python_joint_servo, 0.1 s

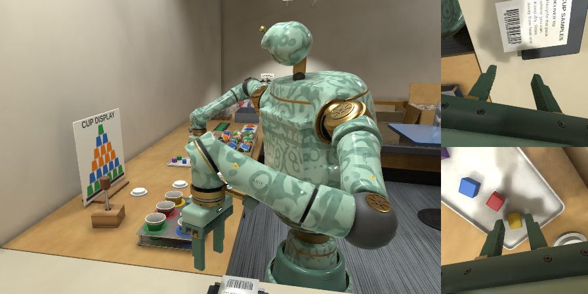R joints 78 108 -95 108 108 -73 -99, 276 -576 30, 0 0 -100, -87 -50 0, 33. L joints 63 58 -43 109 129 -139 45, 472 336 133, 1 0 -100, 75 66 0, 57. Torso joints 272. Base. Camera 609 872 518, -28 -92 -28, -96 29 -1
right.servo_j([1.357, 1.880, -1.666, 1.884, 1.889, -1.276, -1.731])
right.gripper.move(0.033)
left.servo_j([1.096, 1.004, -0.752, 1.895, 2.245, -2.428, 0.786])
left.gripper.move(0.057)
torso.move(0.272)
base.move(0.000, 0.000, 0.000)

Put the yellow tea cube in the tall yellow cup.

right.servo_j([1.356, 1.882, -1.668, 1.887, 1.887, -1.274, -1.730])
right.gripper.move(0.016)
